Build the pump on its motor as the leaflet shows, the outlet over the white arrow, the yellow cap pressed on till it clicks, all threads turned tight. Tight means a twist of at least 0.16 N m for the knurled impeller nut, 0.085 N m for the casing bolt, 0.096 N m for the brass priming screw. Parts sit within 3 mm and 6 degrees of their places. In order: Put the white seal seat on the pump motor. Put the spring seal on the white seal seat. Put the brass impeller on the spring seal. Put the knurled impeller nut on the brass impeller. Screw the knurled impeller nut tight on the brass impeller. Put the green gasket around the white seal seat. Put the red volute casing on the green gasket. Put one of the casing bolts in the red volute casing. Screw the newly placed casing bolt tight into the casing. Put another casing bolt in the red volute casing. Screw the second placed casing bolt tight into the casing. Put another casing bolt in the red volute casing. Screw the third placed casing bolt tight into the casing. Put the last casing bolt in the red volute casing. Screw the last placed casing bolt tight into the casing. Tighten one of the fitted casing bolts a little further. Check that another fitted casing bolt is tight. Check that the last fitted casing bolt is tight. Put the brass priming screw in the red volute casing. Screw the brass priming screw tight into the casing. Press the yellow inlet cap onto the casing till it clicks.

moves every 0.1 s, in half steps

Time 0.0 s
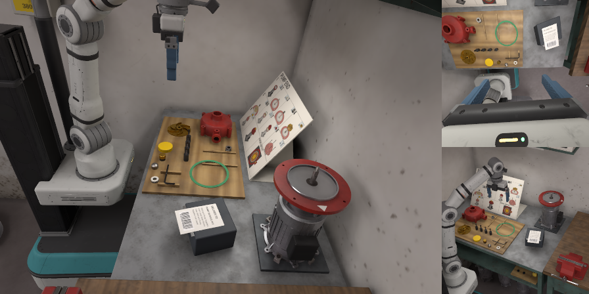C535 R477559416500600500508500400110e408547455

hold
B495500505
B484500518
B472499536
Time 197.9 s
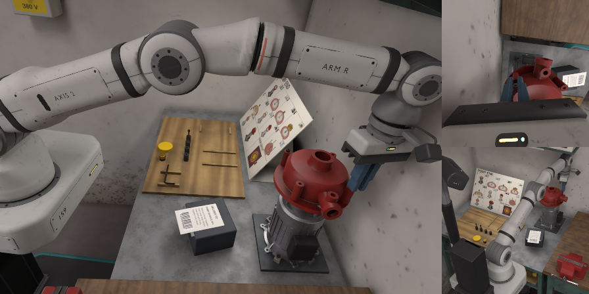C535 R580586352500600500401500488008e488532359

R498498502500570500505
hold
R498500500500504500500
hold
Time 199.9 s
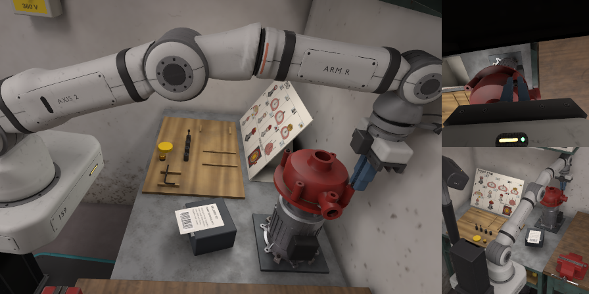C535 R581586353500600501488501401009e489535360

R497500493500614500500
R497500495500618500500
R494500497500618500500
R494500497500618500500
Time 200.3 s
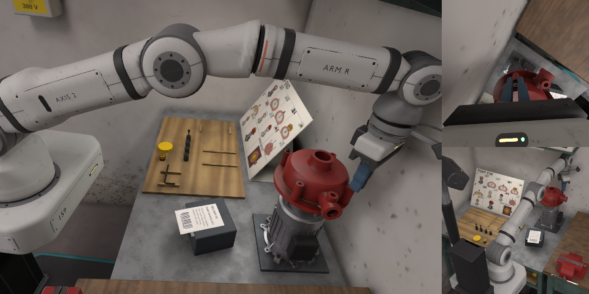C535 R580586352500600500415500447009e488534359

R494500499500618500500
R496500501500610500510
R498500502500570500505
R500500502500526500500
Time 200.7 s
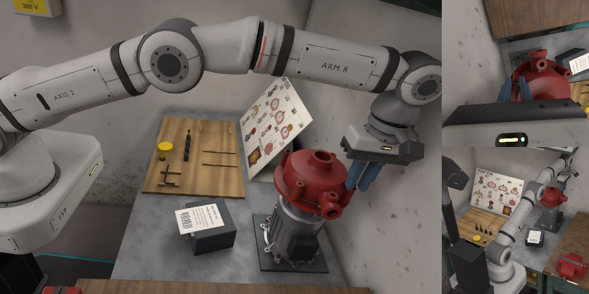C535 R580586352500600500400500508018e488532359

hold
hold
hold
hold
hold
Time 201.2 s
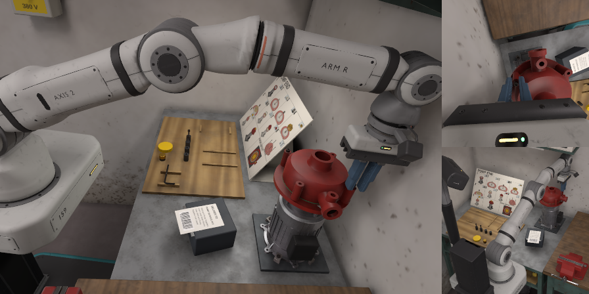C535 R580586352500600500400500509014e488532359

R502498498500450500500
R504498499500400500500
R504500501500382500500
R504498503500382500500
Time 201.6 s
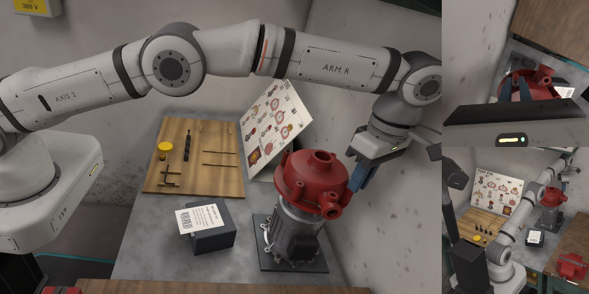C535 R580586352500600500418500442014e488533359

R503498505500382500500
R503500505500382500500
R501500504500382502500
R501500506500390502486
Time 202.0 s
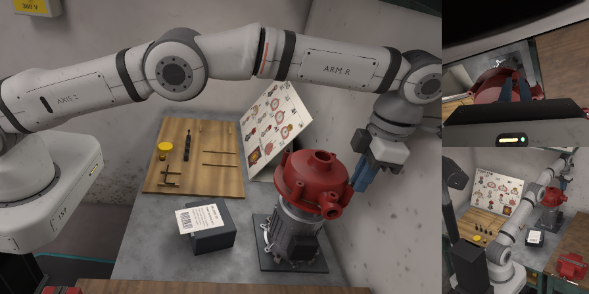C535 R581586353499600500492500400014e489535360

R501500504500430500500
hold
R498498500500496500500
hold
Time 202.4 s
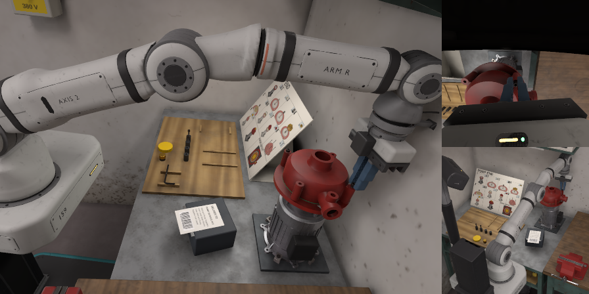C535 R581586354499600500514500401008e489536360

hold
R499498496500510500500
R499498494500550500500
R498498491500594500500
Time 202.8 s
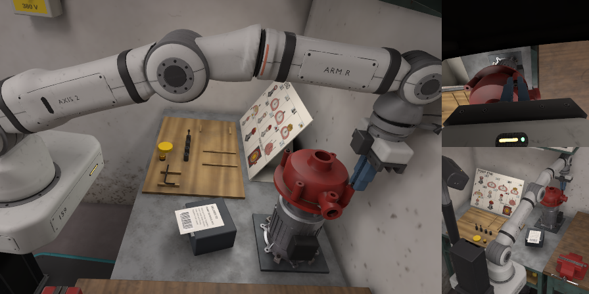C535 R581586354499600501489501401008e489536360

R496498491500616500500
R495498493498622500500
R495498493498622500500
R493498495500620500500
